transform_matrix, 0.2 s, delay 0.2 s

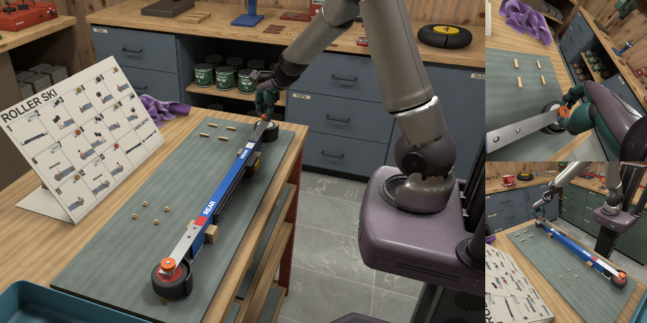R 486 -317 94, 0 1 -100, 70 -71 0, 19, tips 15 28 124, 24 62 125, 5 63 125, -10 43 56, -22 42 50. Base. Camera 176 784 676, 27 -79 -55, -94 -33 1
matrix: 0.711 0.703 0.004 0.486 0.703 -0.711 0.008 -0.317 0.008 -0.003 -1.000 0.094; gripper: 0.019; thumb: 0.015 0.028 0.124; index: 0.024 0.062 0.125; middle: 0.005 0.063 0.125; ring: -0.010 0.043 0.056; little: -0.022 0.042 0.050
base: 0.000 0.000 0.000

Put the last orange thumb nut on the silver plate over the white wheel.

matrix: 0.985 0.170 -0.001 0.485 0.170 -0.985 0.008 -0.317 0.000 -0.008 -1.000 0.093; gripper: 0.005; thumb: 0.016 0.041 0.120; index: 0.023 0.057 0.124; middle: 0.005 0.054 0.121; little: -0.021 0.041 0.051
